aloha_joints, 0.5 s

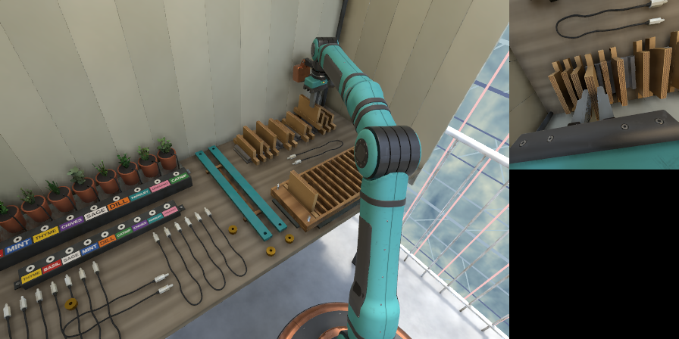R joints 16 25 69 0 86 -29, 869 -230 144, 0 0 -100, -23 97 0, 13. Base. Camera -26 397 805, 66 -27 -70, -36 -93 3
[0.277, 0.429, 1.210, 0.002, 1.501, -0.511, 0.12, 0.000, 0.000, 0.000]

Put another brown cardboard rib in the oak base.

[0.254, 0.278, 1.339, 0.001, 1.525, -0.487, 0.09, 0.000, 0.000, 0.000]
